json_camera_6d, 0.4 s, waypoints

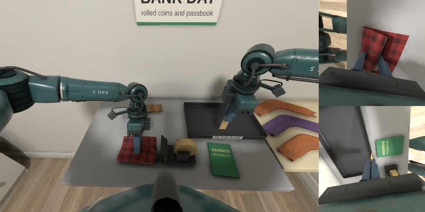R 239 40 467, 0 73 69, -4 69 -73, 1. L -79 153 507, -1 95 30, 5 -30 95, 36. Base. Camera 1267, 0 -73 -69
{"right": {"position": [0.239, 0.040, 0.467], "rotation": [0.999, 0.023, -0.032, -0.039, 0.685, -0.727], "gripper": 0.001}, "left": {"position": [-0.079, 0.153, 0.507], "rotation": [-0.999, -0.029, 0.043, 0.050, -0.301, 0.952], "gripper": 0.036}, "base": [0.000, 0.000, 0.000]}

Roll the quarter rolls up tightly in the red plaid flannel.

{"right": {"position": [0.238, 0.039, 0.467], "rotation": [0.999, 0.022, -0.031, -0.038, 0.685, -0.727], "gripper": 0.000}, "left": {"position": [-0.078, 0.152, 0.513], "rotation": [-0.999, -0.028, 0.043, 0.050, -0.303, 0.952], "gripper": 0.036}, "base": [0.000, 0.000, 0.000]}
